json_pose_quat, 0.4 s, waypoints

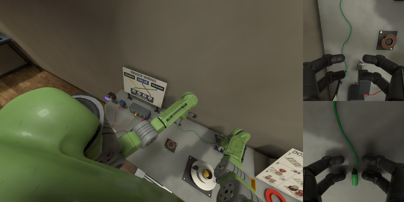R 546 -339 -2, 0 0 -100, 100 1 0, 31, tips 19 -24 130, 18 24 131, -18 24 131, -18 -24 131. L 506 26 175, 0 0 -100, -100 -1 0, 31, tips 19 24 131, 18 -24 131, -18 -24 131, -18 24 131. Base. Camera 99 35 880, 52 30 -80, 50 -87 0
{"right": {"position": [0.546, -0.339, -0.002], "rotation": [0.001, 0.705, 0.710, 0.001], "gripper": 0.031, "thumb": [0.019, -0.024, 0.130], "index": [0.018, 0.024, 0.131], "middle": [-0.018, 0.024, 0.131], "ring": [-0.018, -0.024, 0.131]}, "left": {"position": [0.506, 0.026, 0.175], "rotation": [0.002, -0.710, 0.704, 0.000], "gripper": 0.031, "thumb": [0.019, 0.024, 0.131], "index": [0.018, -0.024, 0.131], "middle": [-0.018, -0.024, 0.131], "ring": [-0.018, 0.024, 0.131]}, "base": [0.000, 0.000, 0.000]}

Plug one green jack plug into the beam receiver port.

{"right": {"position": [0.546, -0.341, -0.004], "gripper": 0.030, "thumb": [0.019, -0.022, 0.130], "index": [0.018, 0.022, 0.131], "middle": [-0.018, 0.023, 0.131], "ring": [-0.018, -0.022, 0.131]}, "left": {"gripper": 0.032}}
